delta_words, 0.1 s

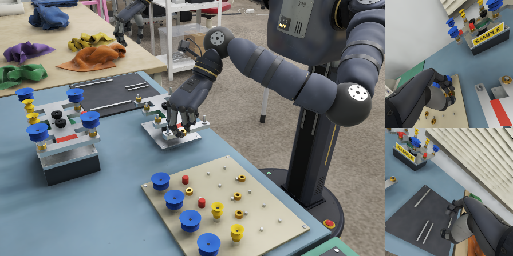R -213 365 1188, 1 100 0, -87 0 -49, 37, tips 15 21 124, 24 72 125, 6 73 125, -10 40 66, -21 39 59. L -20 432 703, 1 100 0, 71 -1 70, 10, tips 15 -33 125, 24 -58 125, 6 -58 126, -10 -42 56, -22 -41 51. Base. Camera 547, 0 52 85, 100 -1 0

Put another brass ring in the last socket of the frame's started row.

R right 0 tipaway 0 open 1t500500500i500500500m500500501r500500500l499500500 L left 25 up 2 away 36 cw 7 close 10t501489497i499505498m500505498r500500500l500500500
